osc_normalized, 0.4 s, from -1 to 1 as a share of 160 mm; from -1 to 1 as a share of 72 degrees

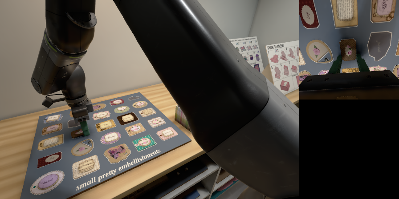R 596 232 23, -1 0 -100, 100 -1 -1, 42. Base. Camera 84 215 403, 77 -41 -49, -48 -88 -1

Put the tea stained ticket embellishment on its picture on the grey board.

[0.001, -0.008, 0.000, 0.000, 0.000, 0.000, 0.11, 0.000, 0.000, 0.000]
